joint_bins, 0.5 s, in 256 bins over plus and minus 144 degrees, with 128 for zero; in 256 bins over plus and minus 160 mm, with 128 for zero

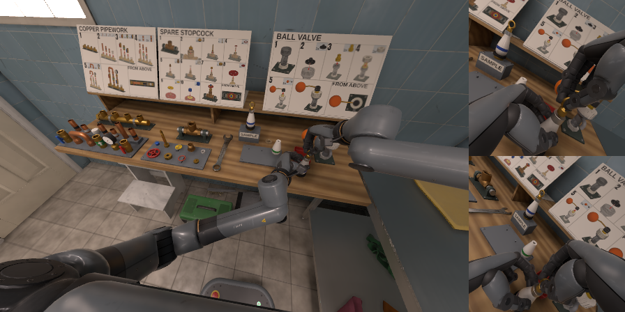R joints 90 93 -98 134 57 -43 61, 545 -197 132, 5 2 -100, 96 29 6, 0, tips 15 41 122, 24 54 124, 6 53 123, -13 40 59. L joints 25 8 -59 97 -30 -49 134, 543 -194 71, 36 -85 -38, -92 -39 0, 21, tips 17 -27 123, 25 -63 125, 6 -66 124, -14 -43 57. Torso joints 640. Camera 128 11 515, 68 9 -73, 13 -99 0

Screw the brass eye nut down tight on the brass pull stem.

131 111 130 124 130 89 176 0 128 128 128 128 128 128 128 128 128 128 129 128 128 128 128 128 128 128 128 17 128 128 128 128 128 128 128 128 128 128 128 128 127
